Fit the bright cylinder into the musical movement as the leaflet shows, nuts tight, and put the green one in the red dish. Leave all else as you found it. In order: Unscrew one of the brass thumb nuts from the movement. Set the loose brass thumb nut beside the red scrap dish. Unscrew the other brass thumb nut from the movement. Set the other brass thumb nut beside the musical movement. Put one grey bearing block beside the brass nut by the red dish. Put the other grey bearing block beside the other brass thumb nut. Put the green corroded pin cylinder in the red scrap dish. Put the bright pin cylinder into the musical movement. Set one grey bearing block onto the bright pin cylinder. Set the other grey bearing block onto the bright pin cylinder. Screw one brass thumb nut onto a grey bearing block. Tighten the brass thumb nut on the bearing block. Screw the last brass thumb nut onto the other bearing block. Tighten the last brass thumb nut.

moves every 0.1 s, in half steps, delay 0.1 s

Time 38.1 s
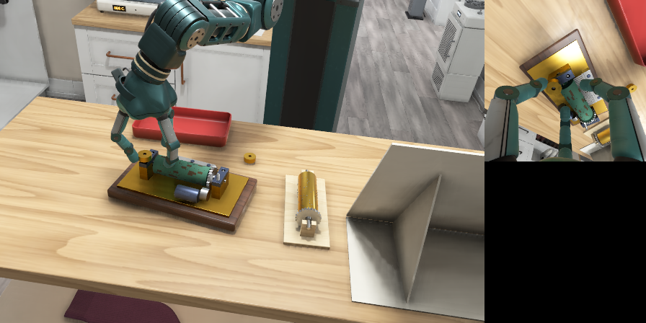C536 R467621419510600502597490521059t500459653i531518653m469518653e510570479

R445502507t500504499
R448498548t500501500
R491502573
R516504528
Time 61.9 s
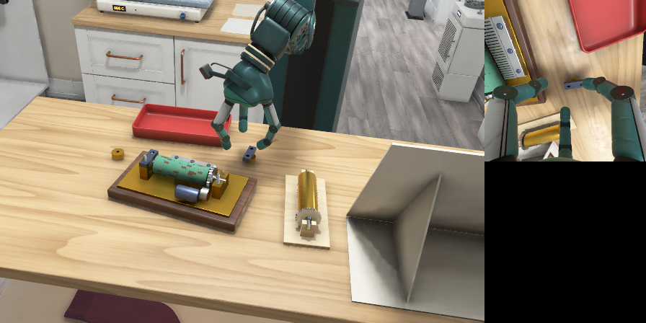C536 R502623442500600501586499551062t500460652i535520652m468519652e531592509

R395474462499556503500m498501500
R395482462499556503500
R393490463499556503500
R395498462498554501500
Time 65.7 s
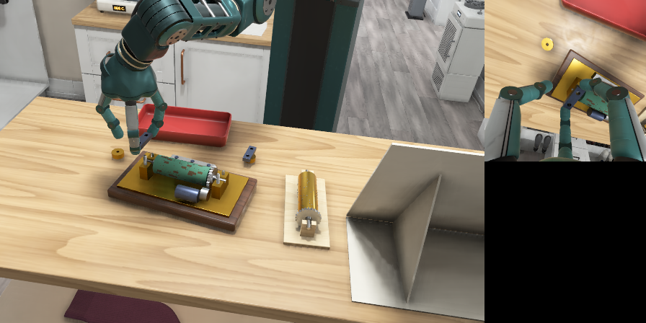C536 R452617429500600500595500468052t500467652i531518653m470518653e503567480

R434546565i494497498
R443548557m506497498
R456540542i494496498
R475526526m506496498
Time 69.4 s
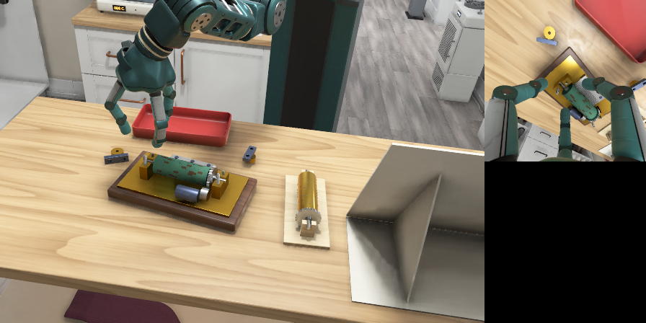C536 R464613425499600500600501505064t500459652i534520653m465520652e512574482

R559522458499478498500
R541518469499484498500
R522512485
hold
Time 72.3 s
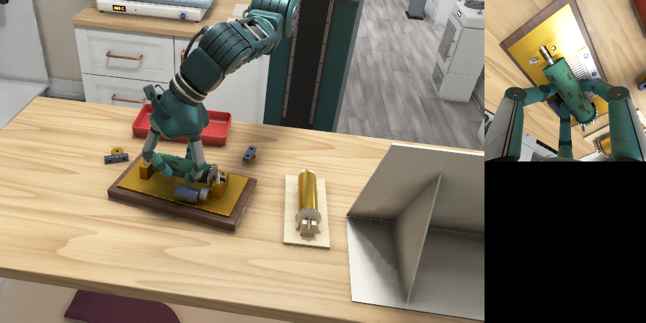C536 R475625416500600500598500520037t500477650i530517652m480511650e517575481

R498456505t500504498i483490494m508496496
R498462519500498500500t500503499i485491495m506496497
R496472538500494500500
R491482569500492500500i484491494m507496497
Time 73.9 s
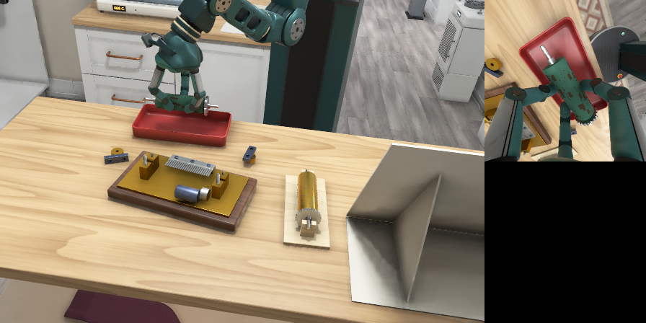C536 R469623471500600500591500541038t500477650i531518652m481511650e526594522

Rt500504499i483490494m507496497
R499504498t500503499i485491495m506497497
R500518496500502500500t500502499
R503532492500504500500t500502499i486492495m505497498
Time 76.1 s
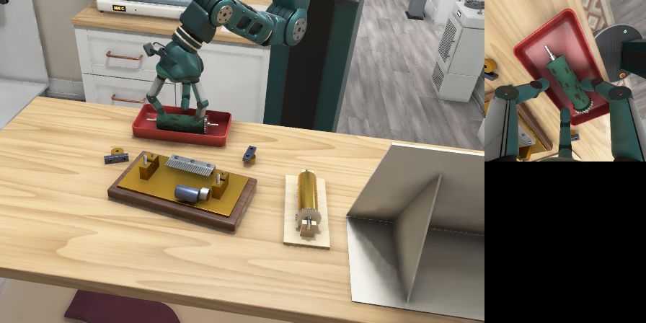C536 R470625469500600500592500540060t500462652i533519652m467519652e526594521

R561474443500484500500
R573484431500482500500
R577486425500480500500
R580488426502480499500
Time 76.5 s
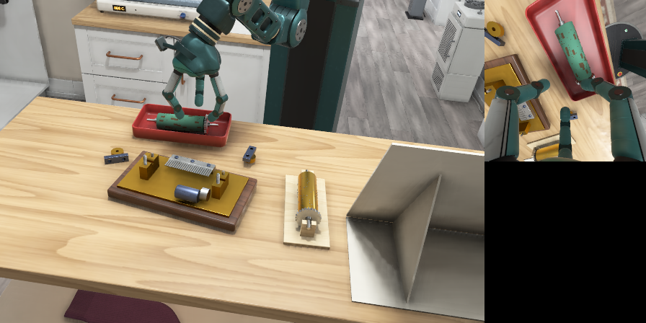C536 R483619457499600500587501550058t500463652i533519652m468519653e527593516

R580492426501480497500
R580496426499480498500
R580500426499480498500
R580502426499480498500
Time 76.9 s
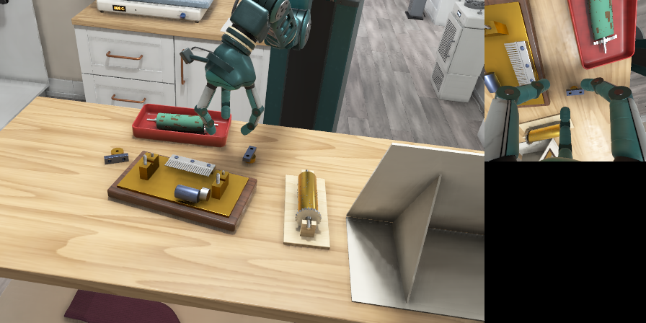C536 R500617441499600500578500562058t500463652i533519652m468519653e530591506

R580506426499480498500
R580510426497480499500
R580514426497480499500
R576516427500482500500
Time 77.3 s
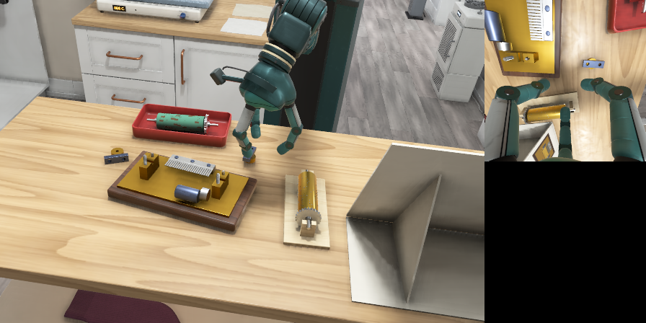C536 R516618425500600500568500573058t500463652i533519652m468519653e535587497

R571516432500482500500
R558514445497486499500
R542510462497490499500
R520506481
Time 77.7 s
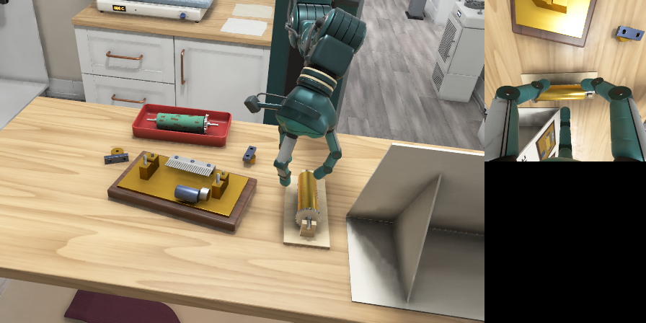C536 R530621411500600500559500580058t500463652i533519652m468519653e539583489

hold
hold
hold
hold
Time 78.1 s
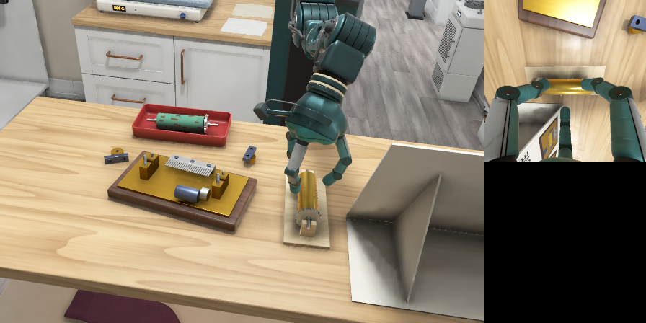C536 R532621410500600500558500581058t500463652i533519652m468519653e539582488

hold
R500518500
R498534501500498500500
R498542501
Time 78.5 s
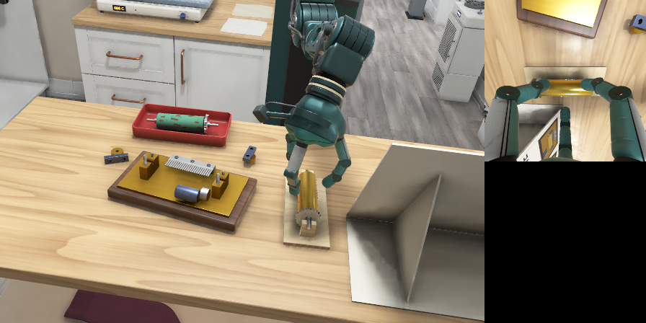C536 R531624410500600500558500582058t500463652i533519652m468519653e539583489

R499540498
R500536500
R500532500
R500520500
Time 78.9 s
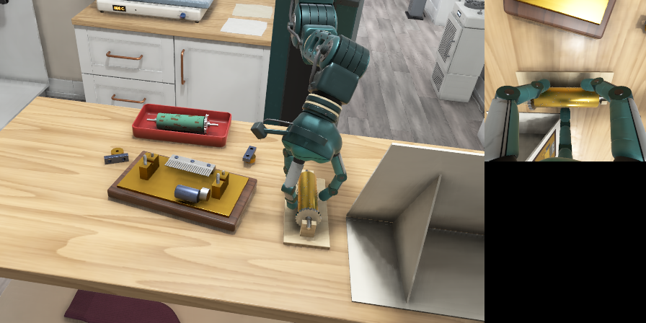C536 R531632410500600500558500582058t500463652i533519652m468519653e539584490

hold
R500502500
hold
Rt500503500i498499500m503498500
Rt500505500i496497500m505497500
hold
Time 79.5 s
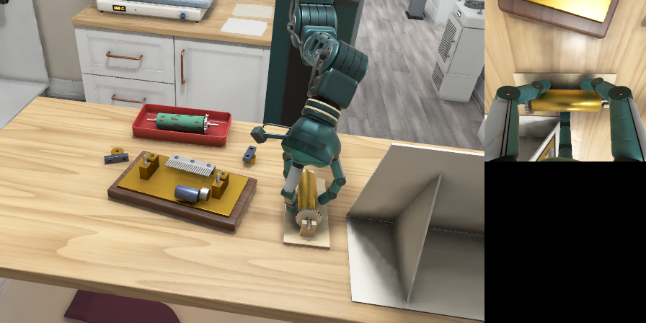C536 R531632410500600500558500582056t500464652i532518652m469518653e539584490

Rt500505500i496498500m501500500
Rt500501500i499499500m502499499
Rt500506498i492495497m510494496
Rt500512496i485491494m518489493
Rt500516494i481489491m522487490
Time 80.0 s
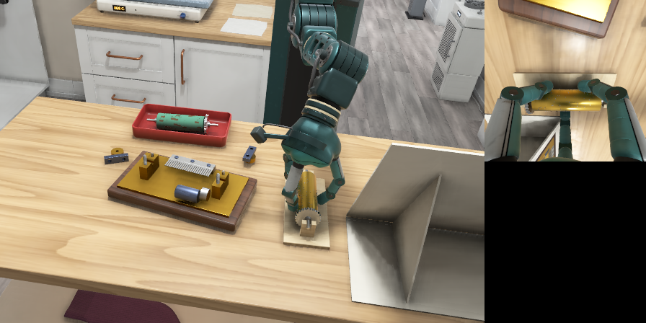C536 R531633410500600500558500582046t500469652i526515652m471517652e539584490

R500498500
R500476500499502498500t500511496
R497454499501506497500t500509496i488493494
R493450499500520491500i488493495
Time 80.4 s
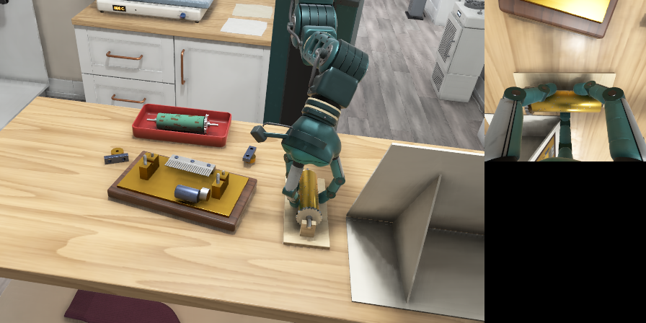C536 R531629410500600499559500581039t500475650i521512649m471517652e539583489

R490460498501538484500
R485470496500552478500
R481478494499562476500
R478482491500566478500
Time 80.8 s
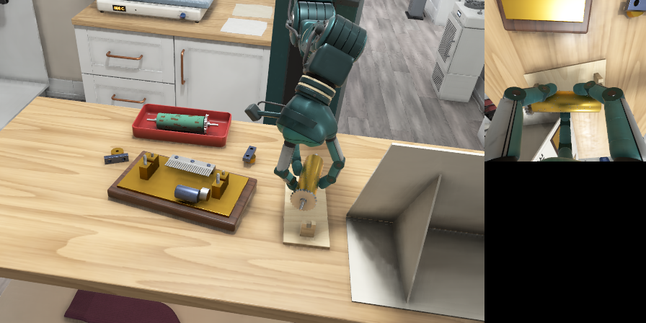C536 R529621410512599497579492561038t500476650i521512650m470517652e536580485

R477482489504568480500
R473482486507570483500
R472482484509568487500
R470482479511568490500
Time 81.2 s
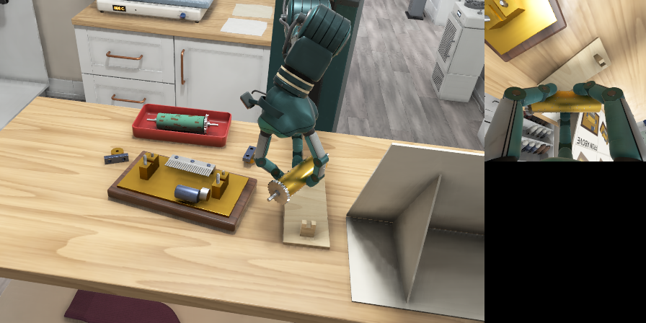C536 R524617407523597491596478515038t500476650i521512650m470517652e532574478

R467482474510570493500
R465480468510570497500
R462480463509568500500
R460480464502568499500
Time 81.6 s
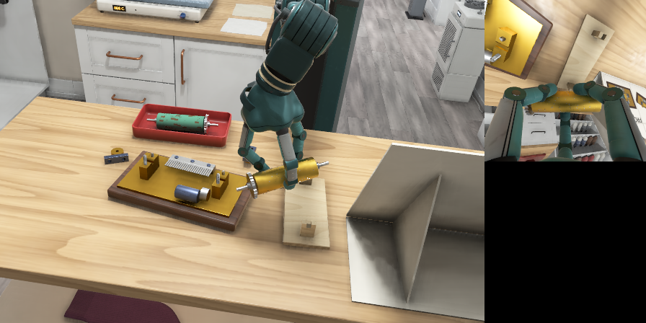C536 R517613401521597486590475464038t500476650i521512650m470517652e528562466

R459484466493566499500
R457488467484564499500
R458492469477562498500
R464496475473562495500
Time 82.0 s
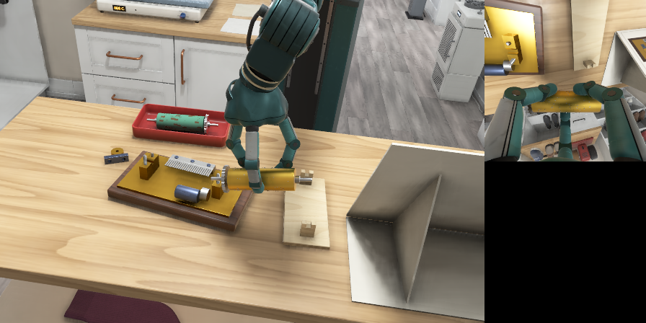C536 R508610393513595471564470429038t500476650i521512650m470517652e524556463

R466498481469560491500
R469498486467558487500
R468498493468558484500
R469496495475558481500
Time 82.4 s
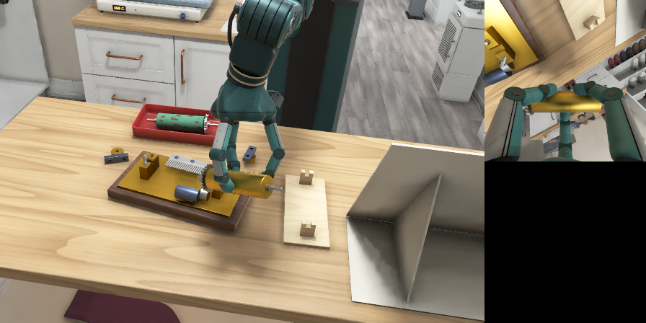C536 R501609389501585448526450418038t500476650i521512650m470517652e520563469

R469496495484558477500
R468494493496558473500
R468496493503558470500
R469496500509560469500
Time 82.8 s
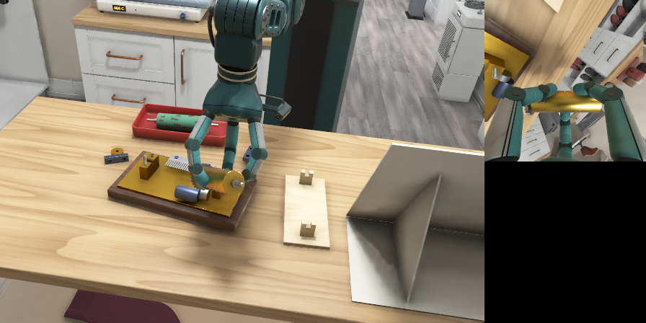C536 R495608388492581442487441420038t500476650i521512650m470517652e517563470

R470498508514560469500
R472498516515560471500
R475498521516560472500
R476500529519562475500
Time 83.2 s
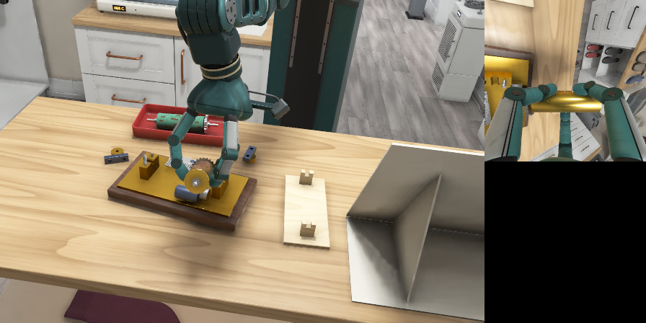C536 R488607390487587453442455432038t500476650i521512649m470517652e510555466

R480502532520562477500
R480506536519562480500
R478510542518564482500
R478514546517566485500
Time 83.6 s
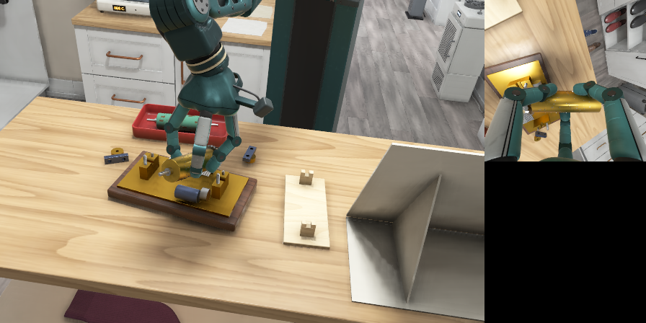C536 R483608398486596474409477466038t500476650i521512649m470517652e504552467

R481516547514566487500
R482516545511568490500
R482518545509570491500
R483516539506568490500
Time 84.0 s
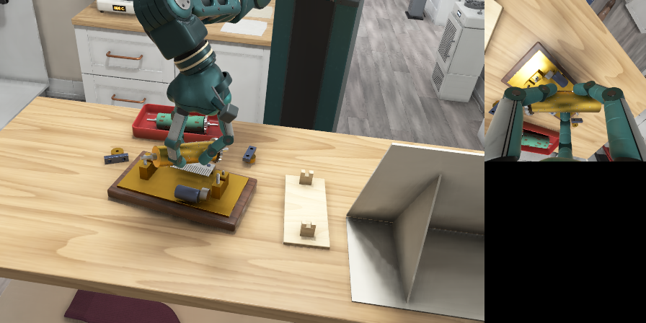C536 R479611408486599491402487513038t500476650i521512649m470517652e502560474

R484516532503568488500
R485516525502568486500
R487514520501564484500
R491510513502550486500
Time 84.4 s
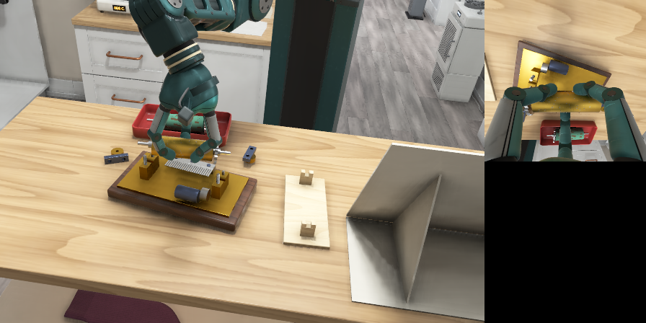C536 R476614415493600499419495558038t500476650i521512649m470517652e502567481

R495506509501534488500
R499504503499518494500
hold
hold
